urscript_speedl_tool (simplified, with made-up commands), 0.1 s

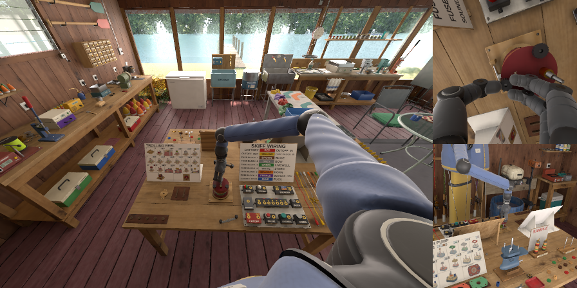R 29 833 643, 0 100 0, -38 0 -92, 12, tips 0 -18 158, 15 18 160, -15 16 160. Base. Camera 934, 0 63 77, 100 0 0

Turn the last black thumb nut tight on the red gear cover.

speedl(in_tool([0.000, -0.001, -0.005, 0.00, 0.00, 0.00]), a=5)
rq_move(231)
set_thumb([0.000, -0.030, 0.010])
set_index([0.000, 0.030, 0.005])
set_middle([0.000, 0.030, 0.006])
set_base([0.000, 0.000, 0.00])
